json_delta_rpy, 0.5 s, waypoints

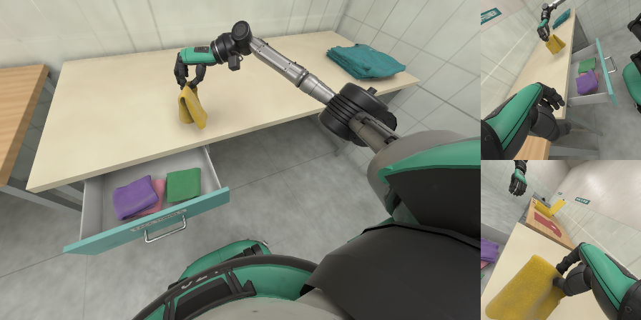R 641 -69 961, 15 43 -89, 30 84 45, 5, tips 14 31 125, 22 51 126, 9 52 128, -13 50 123, -28 49 109. L 418 480 951, 3 -10 -99, -46 88 -10, 35, tips 15 -22 124, 21 -72 125, 4 -72 125, -12 -72 122, -28 -75 109. Base. Head -23 49. Camera 133 -30 1265, 49 -26 -83, -39 -92 6

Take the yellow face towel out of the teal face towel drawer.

{"right": {"position": {"x": 20.9, "y": -6.8, "z": -10.4}, "rotation": {"roll": 4.2, "pitch": -1.6, "yaw": -0.2}, "grip": 0.00, "thumb": {"thumb_x": 6.1, "thumb_y": 39.4, "thumb_z": -18.6}, "index": {"index_x": -3.5, "index_y": -22.5, "index_z": -11.2}, "middle": {"middle_x": -4.1, "middle_y": -14.2, "middle_z": -8.2}, "ring": {"ring_x": 0.8, "ring_y": -2.8, "ring_z": -1.1}, "little": {"little_x": 0.0, "little_y": 0.7, "little_z": 0.0}}, "left": {"position": {"x": -0.2, "y": -0.1, "z": 0.0}, "thumb": {"thumb_x": -0.1, "thumb_y": -0.1, "thumb_z": 0.0}, "middle": {"middle_x": -0.2, "middle_y": -0.6, "middle_z": -0.5}, "ring": {"ring_x": 0.0, "ring_y": 0.1, "ring_z": -0.1}, "little": {"little_x": 0.1, "little_y": 0.0, "little_z": 0.0}}}
